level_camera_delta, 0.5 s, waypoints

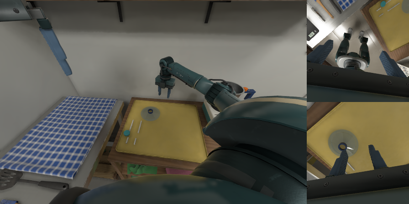R 70 451 575, 0 100 0, 89 0 -45, 49. L -211 90 161, 0 100 0, 82 0 57, 110. Base. Head -35 42. Camera 1427, 0 67 74, 100 0 0

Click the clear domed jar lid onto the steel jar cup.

R413585500500447501500 L500500500 B500500500
